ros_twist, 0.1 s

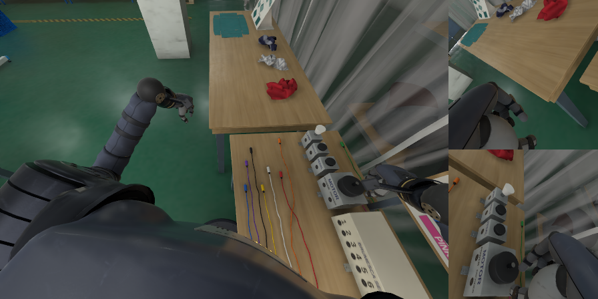R 410 -335 240, 1 -18 -98, 100 1 1, 11, tips 15 28 125, 15 65 126, 6 43 74, -10 40 66, -21 39 59. L 476 333 224, -1 0 -100, -100 1 1, 11, tips 15 -28 125, 15 -65 125, 6 -44 74, -10 -40 66, -21 -39 60. Base. Head 22 58. Camera 114 25 693, 49 19 -85, 37 -93 0

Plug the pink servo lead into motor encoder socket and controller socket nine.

right_twist: {linear: {x: 0.000, y: 0.000, z: 0.000}, angular: {x: 0.00, y: 0.00, z: 0.00}}
right_gripper: {position: 0.011}
right_thumb: {thumb_x: 0.000, thumb_y: 0.000, thumb_z: 0.000}
right_index: {index_x: 0.000, index_y: 0.000, index_z: 0.000}
right_middle: {middle_x: 0.000, middle_y: 0.000, middle_z: 0.000}
right_ring: {ring_x: 0.000, ring_y: 0.000, ring_z: 0.000}
right_little: {little_x: 0.000, little_y: 0.000, little_z: 0.000}
left_twist: {linear: {x: 0.000, y: 0.000, z: 0.000}, angular: {x: 0.00, y: 0.00, z: 0.00}}
left_gripper: {position: 0.011}
left_thumb: {thumb_x: 0.000, thumb_y: 0.000, thumb_z: 0.000}
left_index: {index_x: 0.000, index_y: 0.000, index_z: 0.000}
left_middle: {middle_x: 0.000, middle_y: 0.000, middle_z: 0.000}
left_ring: {ring_x: 0.000, ring_y: 0.000, ring_z: 0.000}
left_little: {little_x: 0.000, little_y: 0.000, little_z: 0.000}
cmd_vel: {linear: {x: 0.000, y: 0.000}, angular: {z: -0.03}}
head: {pan: 0.00, tilt: 0.00}
